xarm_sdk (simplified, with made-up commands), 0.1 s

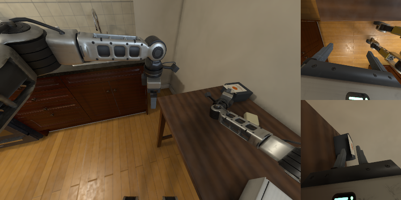R 588 -477 79, 74 -67 -3, 0 -3 100, 32. L 455 -11 174, 2 0 -100, -100 -2 -2, 104. Base. Head 0 46. Camera 121 0 494, 70 0 -72, 0 -100 0
right.set_servo_cartesian([588.5, -476.9, 78.8, 91.5, -1.3, 48.1])
right.set_gripper_position(247)
left.set_servo_cartesian([454.7, -11.0, 174.0, -179.1, 0.1, -88.9])
left.set_gripper_position(807)
base.move(0.0, 0.0, 0.0)
head.move(0.0, 45.8)

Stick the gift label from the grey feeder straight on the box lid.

right.set_servo_cartesian([607.4, -493.0, 75.8, 91.5, -1.3, 48.6])
right.set_gripper_position(224)
base.move(-0.1, 0.0, 0.0)
